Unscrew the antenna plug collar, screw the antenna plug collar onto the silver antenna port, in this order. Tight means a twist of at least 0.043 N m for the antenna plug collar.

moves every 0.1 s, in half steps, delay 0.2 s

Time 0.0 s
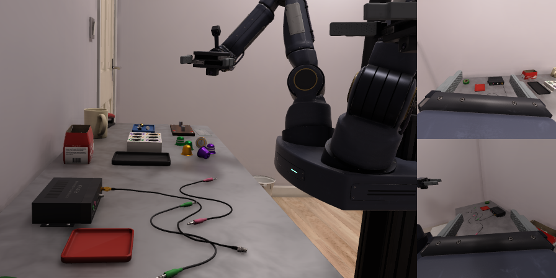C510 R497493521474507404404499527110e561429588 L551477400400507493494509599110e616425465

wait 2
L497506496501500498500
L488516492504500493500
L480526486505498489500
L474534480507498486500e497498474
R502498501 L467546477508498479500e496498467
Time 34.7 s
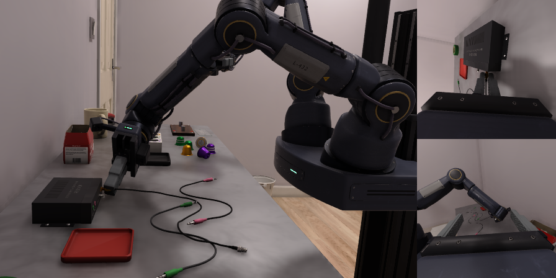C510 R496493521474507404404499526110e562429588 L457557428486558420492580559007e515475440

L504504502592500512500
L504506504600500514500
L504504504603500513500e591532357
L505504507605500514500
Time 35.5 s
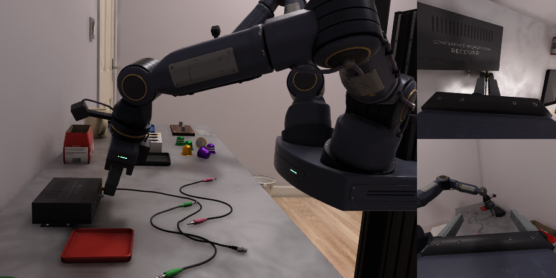C510 R496493521474507404404499526110e562429588 L457557429468588536487458590007e547480390

L505498503553500506500e525610486
L505498503530500503500
hold
L506500501
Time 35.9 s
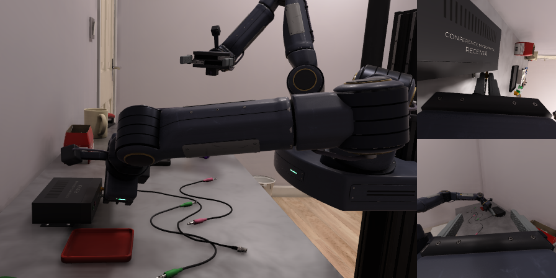C510 R496493521474507404404499526110e562429588 L457556430463557573492419558007e556509380

hold
L502498501500500500500
hold
hold
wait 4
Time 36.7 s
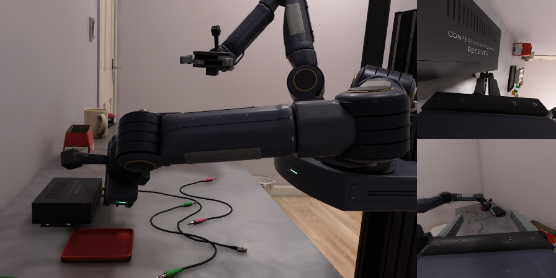C510 R496493521474507404404499526110e562429588 L457556430462556574492419558007e556512380

hold
L502498501500500500514
L502498501500500500507
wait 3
L502500501486502497500
L503502499465502494500
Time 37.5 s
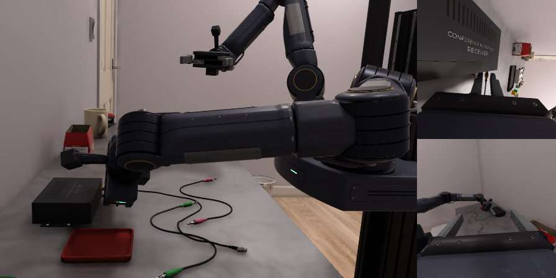C510 R496493521474507404404499527110e562429588 L457556430462556574492419558014e556512380

L504502502440500490500
L504502502417500488500
L503500499400500486500
L503498495394500485500
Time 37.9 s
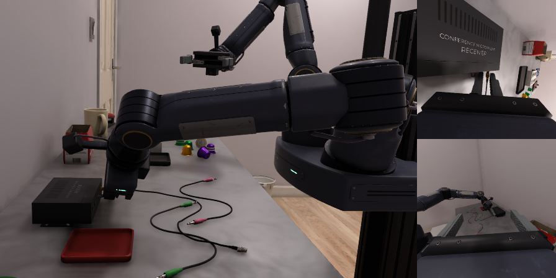C510 R496493521474507404404499527110e562429588 L457557430466574558489435576014e553499382

L502496492394500485500
L501496494392500484500e406448641
L501494494394500485500
L502494496398498485500
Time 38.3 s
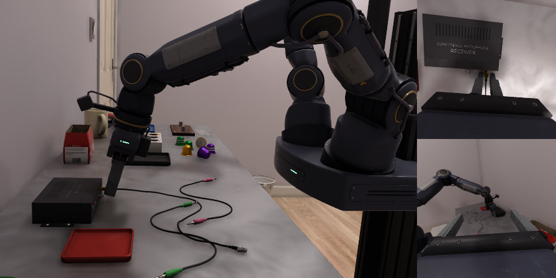C510 R496493521473507404404499527110e562429588 L457558429476597492486505599014e537469404

L501494498414498489500
L502496501433500491500
L504498500459500493500
hold
